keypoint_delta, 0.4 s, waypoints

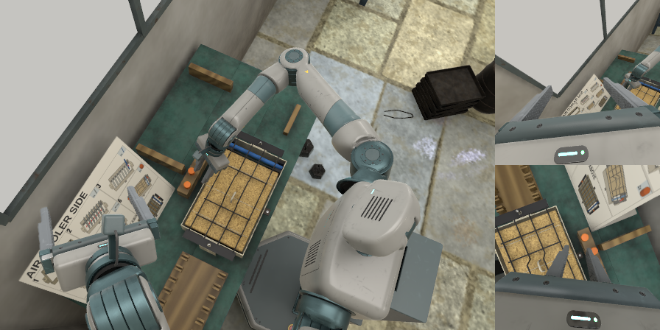R -72 1295 461, -28 94 -20, -57 0 82, 43. L -220 643 167, -43 61 66, 90 25 36, 128. Base. Camera 1460, 7 93 36, 100 -7 0

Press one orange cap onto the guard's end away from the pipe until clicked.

R467546485477501512504500526 L499500500501500500501501500 B500500500
